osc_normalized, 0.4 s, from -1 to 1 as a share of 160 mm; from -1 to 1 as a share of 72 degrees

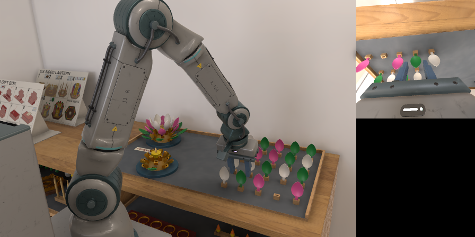R 454 -201 85, 33 1 -95, -3 100 0, 39. Base. Camera -364 -496 568, 80 50 -33, 51 -86 -5

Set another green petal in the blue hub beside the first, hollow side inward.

[0.005, 0.000, -0.011, 0.000, 0.000, 0.000, 0.28, 0.000, 0.000, 0.000]
